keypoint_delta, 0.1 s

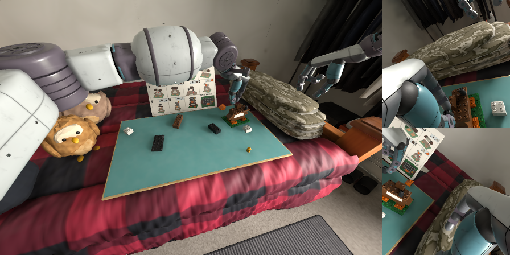R 481 239 488, 1 100 -1, -37 1 93, 27, tips 21 25 153, 22 91 155, 9 55 93. L 206 306 531, 7 100 6, -74 9 -67, 3, tips 21 -41 153, 24 -71 155, 9 -56 78. Camera 480, 0 68 74, 100 0 0

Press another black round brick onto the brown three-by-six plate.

R500500500498500504501500496t500500499i500500500m500500500 L529510503505500504500500496t501490498i501509497m500500500
